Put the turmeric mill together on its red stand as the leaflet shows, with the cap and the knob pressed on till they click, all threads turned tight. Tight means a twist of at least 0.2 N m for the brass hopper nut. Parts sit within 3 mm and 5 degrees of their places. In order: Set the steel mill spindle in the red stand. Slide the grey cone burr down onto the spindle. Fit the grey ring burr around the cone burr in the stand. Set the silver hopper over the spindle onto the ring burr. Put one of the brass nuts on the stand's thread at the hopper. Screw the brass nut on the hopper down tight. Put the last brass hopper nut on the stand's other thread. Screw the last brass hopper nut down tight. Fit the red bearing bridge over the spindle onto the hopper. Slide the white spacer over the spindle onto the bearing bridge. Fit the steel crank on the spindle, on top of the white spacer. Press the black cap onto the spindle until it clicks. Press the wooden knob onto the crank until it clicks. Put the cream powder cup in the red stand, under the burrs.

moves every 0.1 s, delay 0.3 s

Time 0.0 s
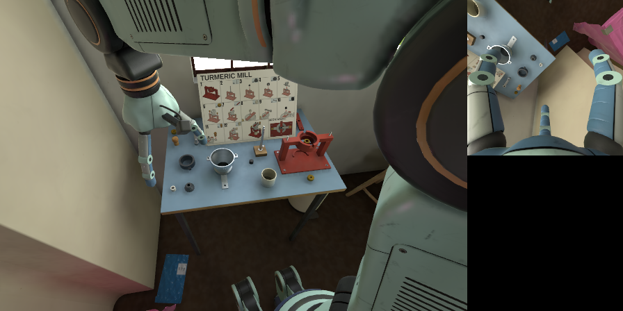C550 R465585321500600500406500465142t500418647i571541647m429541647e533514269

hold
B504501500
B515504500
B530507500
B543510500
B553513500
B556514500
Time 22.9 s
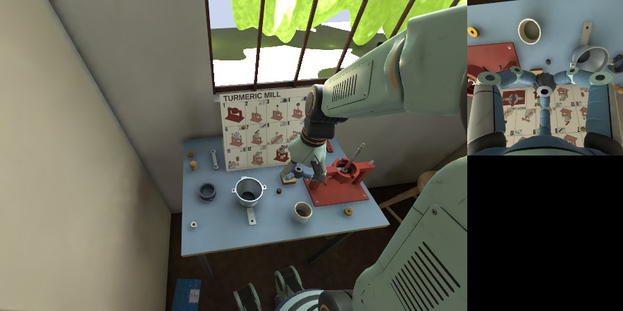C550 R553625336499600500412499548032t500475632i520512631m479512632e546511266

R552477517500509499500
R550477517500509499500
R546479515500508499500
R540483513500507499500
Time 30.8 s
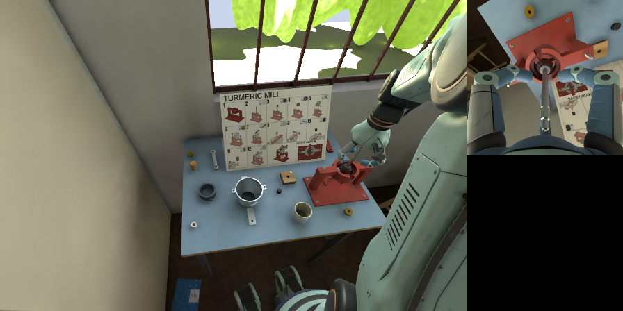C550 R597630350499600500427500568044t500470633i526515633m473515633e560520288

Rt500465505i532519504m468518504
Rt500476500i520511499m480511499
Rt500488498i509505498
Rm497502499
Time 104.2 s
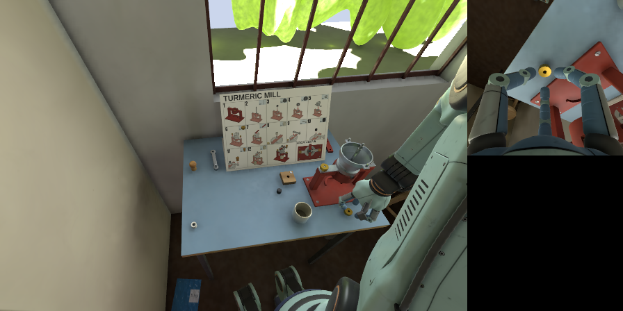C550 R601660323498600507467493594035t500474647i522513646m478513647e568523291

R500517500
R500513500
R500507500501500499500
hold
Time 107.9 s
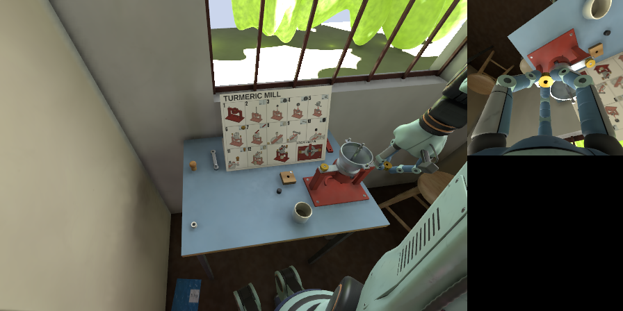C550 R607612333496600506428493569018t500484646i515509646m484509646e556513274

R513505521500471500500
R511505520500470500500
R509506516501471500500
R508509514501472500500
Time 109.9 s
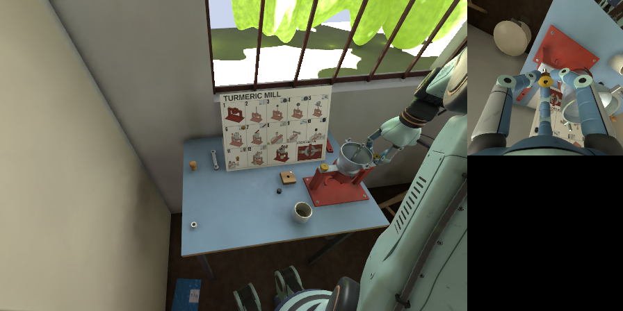C550 R618631353495600500401495487018t500484646i515509646m484509646e572526295

R500505500
R500505500
R500504500
R500504500
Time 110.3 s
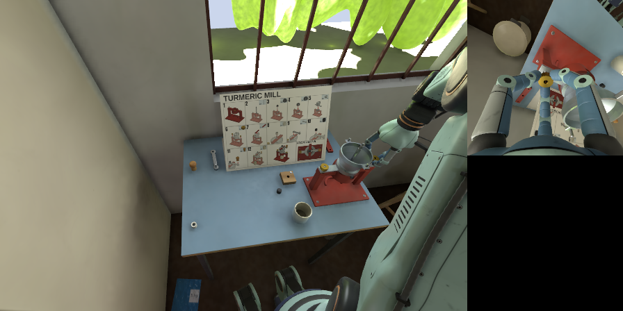C550 R618633353495600500401495487018t500484646i515509646m484509646e573527296

R500504500
hold
hold
Rt500512494i485491492m515491492
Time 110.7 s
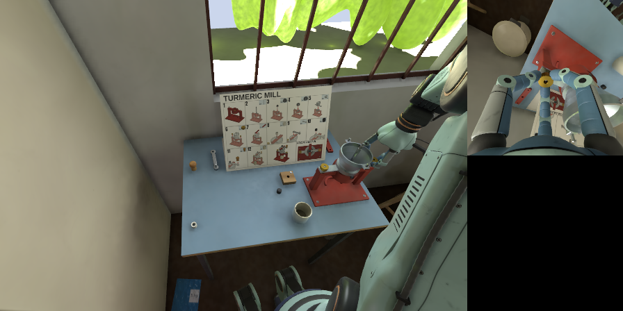C550 R618635353495600500401495487018t500485646i515509646m484509646e573528297

Rt500504499i495497498m505497498
Rt500499500i501500500m499500500
Rt500497500i502501500m497501500
Rt500495500i504502500m496502500
Rt500491500i507504500m493504500
Ri505503500m495503500
Rt500496500m498501500
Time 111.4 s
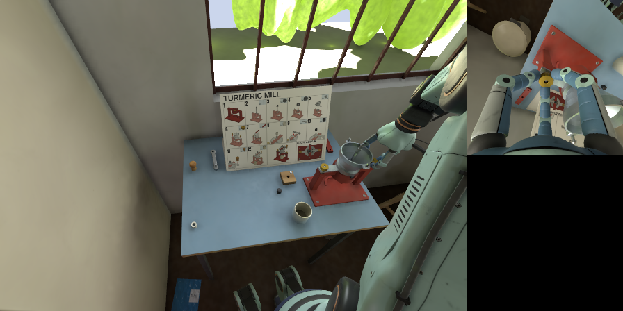C550 R618635353495600500401495487025t500481647i518510647m482511646e573528297

hold
hold
R499501488500500497500i499500500
R499502478499500495500
R502500487
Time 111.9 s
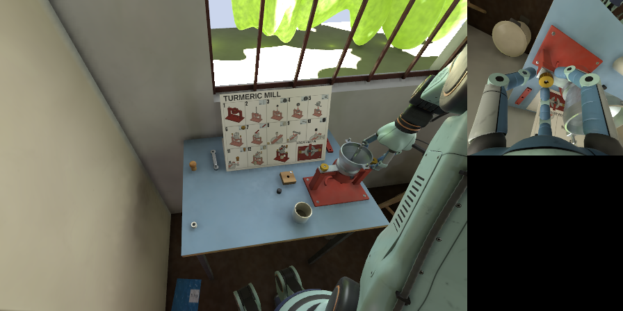C550 R618635353495600500401495487036t500474647i523513647m477513646e573528297

R506500501
R510500507m504496499
R512500507500500499500m504493499
R513500505m504489498
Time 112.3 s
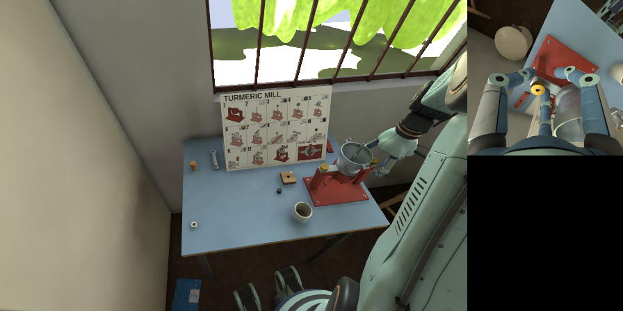C550 R619635348499600500401499487039t500474647i522513647m475518648e572525294

R513500505m506486497
R507501512m510486496
R499500520500500500500m512488495
R492499516m504497499
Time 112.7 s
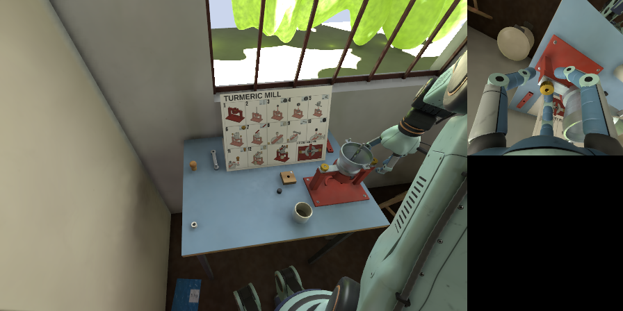C550 R623635351500600500401500486042t500474647i522513647m471521649e574527296

R490500507m498502501
R489500504m496505502
R488501506i496503499
R488501509i492506499
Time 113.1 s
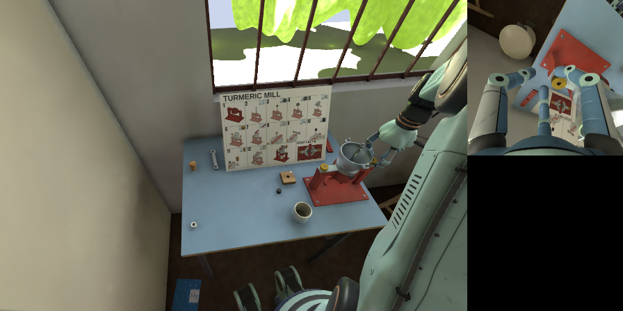C550 R622635357500600499401500486034t500474647i526510647m481508645e574529299

R490500508i487506498
R494500494i483504497
R498500478i485499497
R503499471i495498499
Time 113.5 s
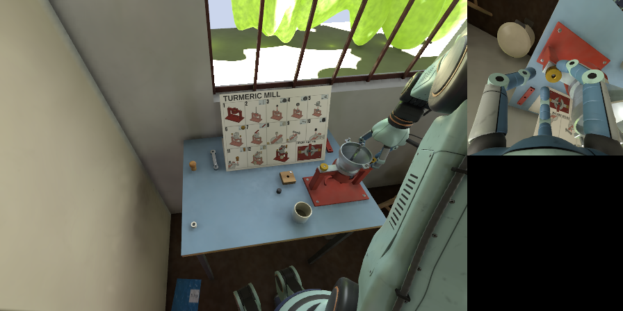C550 R617635359500600499401500486042t500474647i533514648m478513646e572529300

R507499473i502498501
R508500488i505498501
R508500501
R509501507m503496499
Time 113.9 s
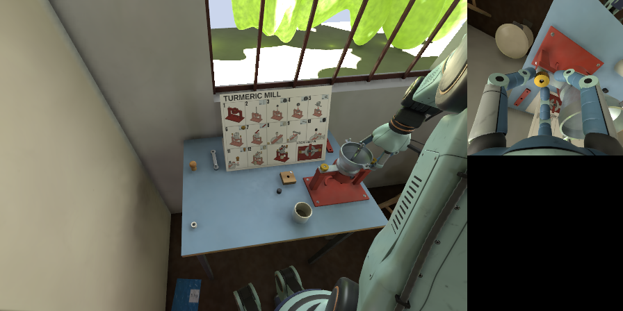C550 R617635350500600500401500486034t500474647i517515645m478513647e571525294

R512500507m503493499
R513500506m504492498
R513501506m506488497
R507501512m509486496
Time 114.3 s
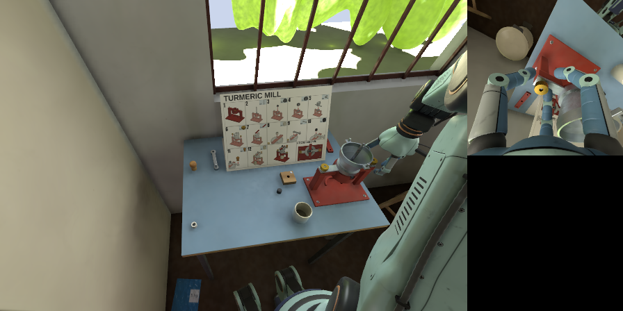C550 R620635350500600500401500486040t500474647i522513646m476523648e573526295

R499500519m510485496
R492500516m505493498
R490500507m499501501
R489500504m497505502
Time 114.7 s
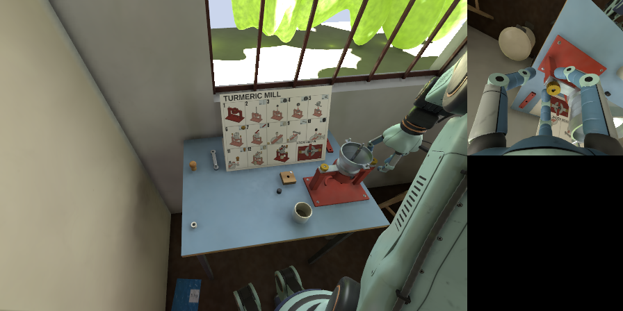C550 R623635354500600500401500486035t500474647i522513646m478512646e575529298

R488501506i496503500
R488500509
R490500508i489504499
R494500494i485502498
